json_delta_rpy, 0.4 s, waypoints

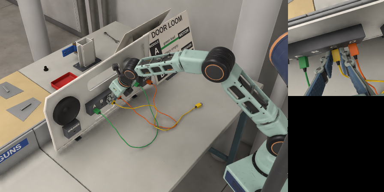R 631 417 158, 47 19 -86, 39 -92 0, 19. Base. Camera -403 759 1113, 68 -33 -65, -44 -90 0

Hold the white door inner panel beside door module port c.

{"arm": {"position": {"x": 10.1, "y": 4.8, "z": -0.6}, "rotation": {"roll": 0.2, "pitch": -0.4, "yaw": 0.1}, "grip": 0.00}, "base": {"forward": -0.1, "left": -0.1, "turn_left": 0.0}}
